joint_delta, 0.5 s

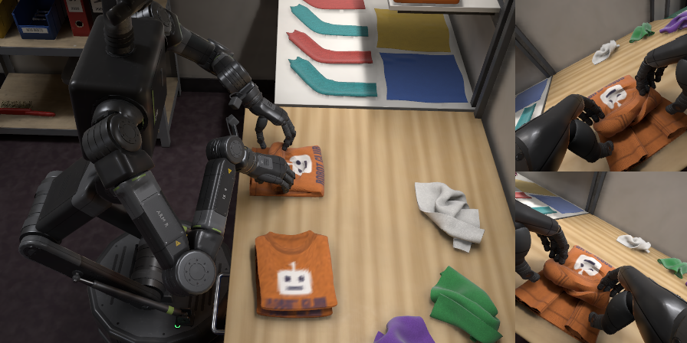R joints 43 39 -61 137 20 -86 75, 375 -62 842, 4 25 -97, 99 10 7, 44, tips 15 17 124, 21 76 125, 4 77 125, -13 77 122, -28 79 109. L joints 34 35 -51 137 18 -88 67, 378 66 843, 5 -26 -96, -99 8 -8, 44, tips 15 -17 124, 21 -76 125, 4 -77 125, -13 -77 122, -27 -79 109. Torso joints 249. Base. Camera 388 -1111 2009, -3 68 -74, 100 5 0

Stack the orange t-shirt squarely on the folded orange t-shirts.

R505501490516526488493499t500500500i500500500m500500500r500501500l500500500 L499503495518526483489501t500500500i500500500m500500500r500500500l500500500 B500500500
